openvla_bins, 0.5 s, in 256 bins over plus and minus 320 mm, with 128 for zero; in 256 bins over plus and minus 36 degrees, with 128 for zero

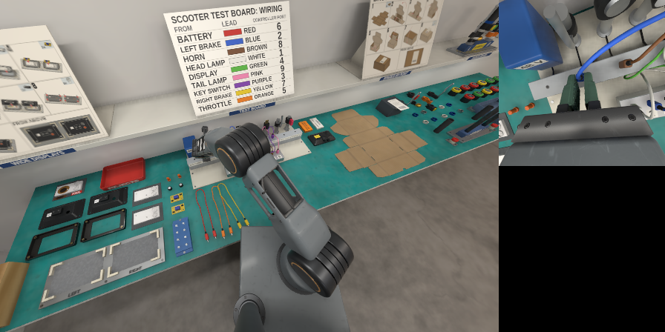R -214 -67 849, -12 1 99, 98 -18 12, 12. Base. Head 0 55. Camera 1559, 0 -57 -82

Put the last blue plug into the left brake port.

128 133 136 130 128 128 0 128 128 128 128 128
